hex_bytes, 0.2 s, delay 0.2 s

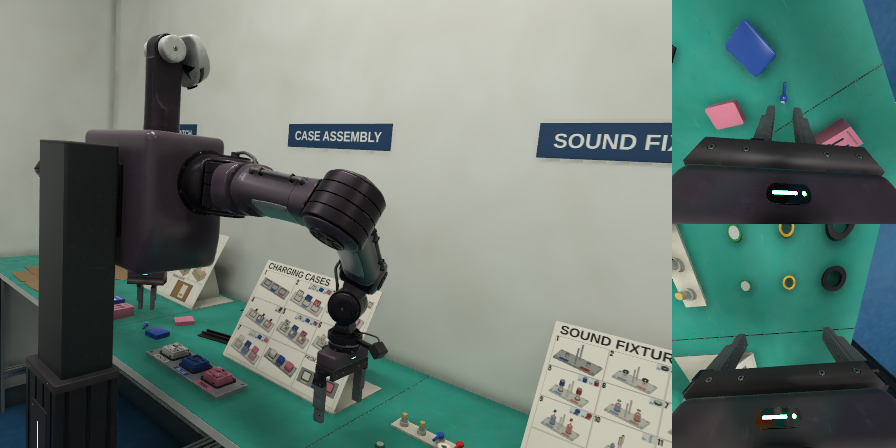R 44 467 873, 0 100 0, -64 0 -77, 110. L -573 480 1433, 0 100 -1, -99 0 -12, 25. Base. Camera 550, 1 12 99, 100 -8 0

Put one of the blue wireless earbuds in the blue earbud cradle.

800800800800800800000806800804800800800C4A800800800
